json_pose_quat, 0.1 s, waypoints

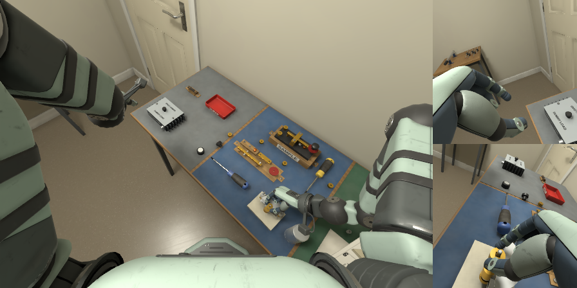R 287 -178 83, -16 41 -90, 87 49 6, 8, tips 13 23 105, 13 50 106, 6 37 56, -8 35 49. L 539 267 329, 53 -19 -83, -56 -81 -17, 18, tips 13 -18 105, 13 -61 106, 6 -37 62, -9 -34 55. Base. Head 0 58. Camera 119 5 747, 53 0 -85, 0 -100 0
{"right": {"position": [0.287, -0.178, 0.083], "rotation": [0.176, -0.486, -0.845, -0.139], "gripper": 0.008, "thumb": [0.013, 0.023, 0.105], "index": [0.013, 0.050, 0.106], "middle": [0.006, 0.037, 0.056], "ring": [-0.008, 0.035, 0.049]}, "left": {"position": [0.539, 0.267, 0.329], "rotation": [0.005, 0.904, -0.310, 0.293], "gripper": 0.018, "thumb": [0.013, -0.018, 0.105], "index": [0.013, -0.061, 0.106], "middle": [0.006, -0.037, 0.062], "ring": [-0.009, -0.034, 0.055]}, "base": [0.000, 0.000, 0.000], "head": [0.001, 1.014]}

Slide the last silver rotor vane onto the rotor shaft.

{"right": {"position": [0.289, -0.178, 0.081], "rotation": [0.177, -0.485, -0.844, -0.142], "gripper": 0.000, "thumb": [0.013, 0.029, 0.104], "index": [0.014, 0.043, 0.104], "middle": [0.006, 0.037, 0.055]}, "left": {"position": [0.540, 0.265, 0.329], "rotation": [0.005, 0.903, -0.316, 0.290], "index": [0.012, -0.061, 0.105]}, "base": [0.000, 0.000, -0.001], "head": [-0.002, 1.011]}
